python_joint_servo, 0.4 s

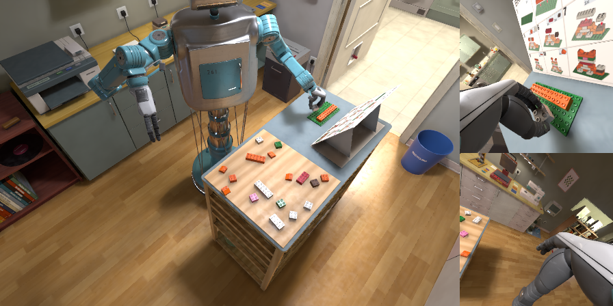R joints 78 55 -36 109 67 -105 38, 476 -318 442, 0 0 -100, 100 0 0, 96, tips 15 -12 123, 21 106 124, 4 106 125. L joints -32 29 23 129 0 -102 90, 198 507 73, 0 -1 -100, 8 -100 1, 27, tips 16 -23 125, 24 -66 126, 7 -66 125. Torso joints 432. Base. Camera 1140 -232 1099, -59 15 -80, 26 96 -1
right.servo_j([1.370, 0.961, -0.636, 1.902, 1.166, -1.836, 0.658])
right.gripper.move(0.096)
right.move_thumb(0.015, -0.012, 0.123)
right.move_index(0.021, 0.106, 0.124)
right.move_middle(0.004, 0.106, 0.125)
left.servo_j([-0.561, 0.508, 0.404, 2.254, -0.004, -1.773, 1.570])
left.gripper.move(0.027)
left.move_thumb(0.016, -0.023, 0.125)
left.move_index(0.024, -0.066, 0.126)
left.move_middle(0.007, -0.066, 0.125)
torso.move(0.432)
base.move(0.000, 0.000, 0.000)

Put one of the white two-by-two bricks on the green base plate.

left.servo_j([-0.501, 0.493, 0.587, 2.079, 0.031, -1.829, 1.610])
left.gripper.move(0.013)
left.move_thumb(0.016, -0.032, 0.123)
left.move_index(0.024, -0.062, 0.125)
left.move_middle(0.007, -0.062, 0.124)
